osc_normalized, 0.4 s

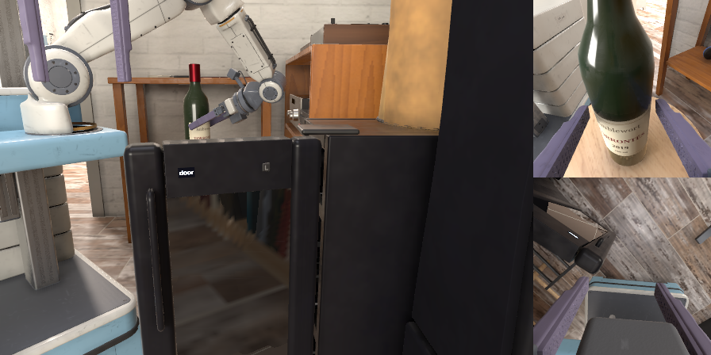R 600 108 712, 0 0 -100, 0 -100 0, 80. L 197 577 582, -86 -26 -44, -29 96 0, 80. Camera 1045 -68 701, -66 71 -25, 73 68 0

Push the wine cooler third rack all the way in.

[0.000, 0.000, 0.000, 0.000, 0.000, 0.000, -1.00, 0.081, 0.024, 0.061, 0.000, 0.000, 0.000, -1.00]
